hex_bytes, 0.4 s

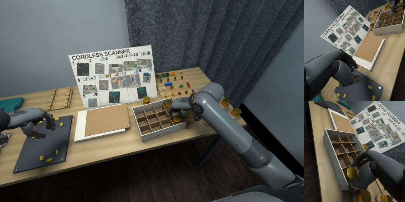R 125 544 386, 5 100 -3, -80 6 59, 24, tips 16 19 123, 26 74 124, 6 45 63, -14 43 57. L -390 448 257, 0 100 -2, -29 -2 -96, 20, tips 16 -29 123, 25 -65 125, 6 -65 125, -13 -40 67. Base. Camera 611, 0 74 67, 100 0 0

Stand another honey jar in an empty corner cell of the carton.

64F75A60280081192DB398037E38008047FC80080080082F7FE7F482B800800800800800800CA6800800800800800800800800800800800800800800800
